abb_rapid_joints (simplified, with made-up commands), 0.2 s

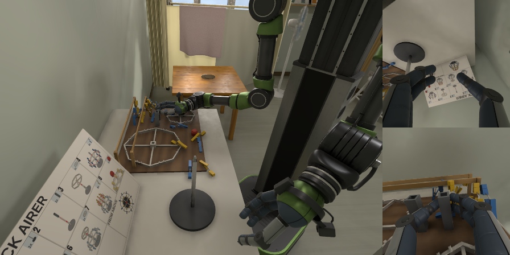R joints 70 -14 91 90 -73 -10, 392 -551 74, 80 -60 -9, -60 -80 0, 16, tips 0 -19 145, 12 14 147, -12 15 147. L joints 6 16 115 8 -68 -149, 659 208 258, 43 -40 -81, 87 44 24, 40, tips 0 29 146, 12 -28 146, -12 -28 146. Torso joints 640. Base. Camera 899 302 662, -53 -61 -58, -77 64 3
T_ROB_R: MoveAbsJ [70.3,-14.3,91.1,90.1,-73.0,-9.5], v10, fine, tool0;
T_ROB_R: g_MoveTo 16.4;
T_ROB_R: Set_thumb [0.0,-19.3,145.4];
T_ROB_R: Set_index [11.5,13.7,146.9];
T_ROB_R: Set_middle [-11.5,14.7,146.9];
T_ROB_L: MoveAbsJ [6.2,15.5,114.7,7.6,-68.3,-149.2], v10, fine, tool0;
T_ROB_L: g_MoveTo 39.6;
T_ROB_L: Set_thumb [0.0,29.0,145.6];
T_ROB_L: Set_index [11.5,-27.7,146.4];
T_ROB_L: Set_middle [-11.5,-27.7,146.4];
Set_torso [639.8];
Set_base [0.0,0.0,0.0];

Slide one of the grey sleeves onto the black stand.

T_ROB_R: g_MoveTo 0.4;
T_ROB_R: Set_thumb [0.0,-6.4,140.2];
T_ROB_R: Set_index [11.5,4.7,142.9];
T_ROB_R: Set_middle [-11.5,5.2,143.3];
T_ROB_L: g_MoveTo 39.8;
T_ROB_L: Set_thumb [0.0,29.4,144.9];
T_ROB_L: Set_index [11.5,-27.9,146.4];
T_ROB_L: Set_middle [-11.5,-27.9,146.4];
